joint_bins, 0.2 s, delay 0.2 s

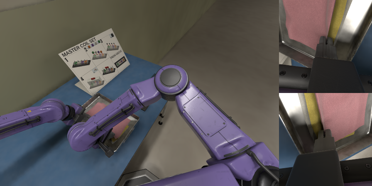R joints 102 -12 69 97 -59 -105 96, 358 80 30, 29 -30 -91, 63 -65 42, 2. L joints 115 63 46 120 -81 -48 -68, 487 205 29, 29 -31 -91, -63 65 -42, 2. Torso joints 741. Base. Head -12 50. Camera 126 -16 603, 63 -13 -77, -21 -98 0

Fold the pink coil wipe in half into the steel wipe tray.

128 129 128 129 128 128 128 40 128 128 128 128 129 127 128 40 128 128 128 128 128 128
